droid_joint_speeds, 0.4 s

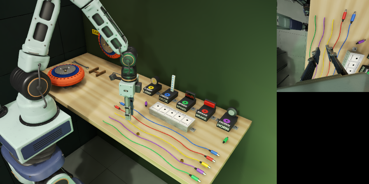R joints 3 22 -34 129 22 35 11, 335 -196 962, 0 1 -100, 90 43 0, 27. Torso joints 415. Base. Camera -281 -752 1621, 65 53 -55, 64 -77 1

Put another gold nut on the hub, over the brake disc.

[0.47, 0.30, 0.14, -0.19, 0.20, -0.07, -0.44, 0.80, 0.000, 0.000, 0.000, 0.000]
